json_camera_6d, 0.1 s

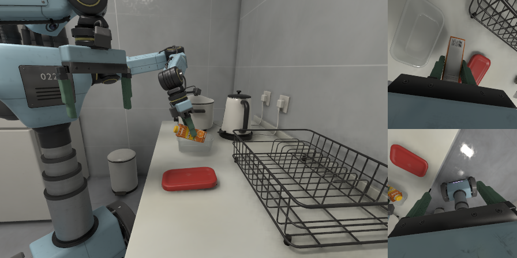R -203 -48 405, -2 95 32, -64 23 -73, 110. L -9 12 692, 34 91 24, 31 13 -94, 36. Camera 345, 2 -95 -31
{"right": {"position": [-0.203, -0.048, 0.405], "rotation": [0.766, 0.220, -0.604, -0.642, 0.228, -0.732], "gripper": 0.110}, "left": {"position": [-0.009, 0.012, 0.692], "rotation": [0.887, -0.398, 0.232, 0.306, 0.132, -0.943], "gripper": 0.036}}

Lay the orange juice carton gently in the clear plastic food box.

{"right": {"position": [-0.203, -0.048, 0.405], "rotation": [0.766, 0.219, -0.605, -0.643, 0.228, -0.732], "gripper": 0.110}, "left": {"position": [-0.008, 0.001, 0.719], "rotation": [0.866, -0.490, 0.094, 0.211, 0.190, -0.959], "gripper": 0.032}}
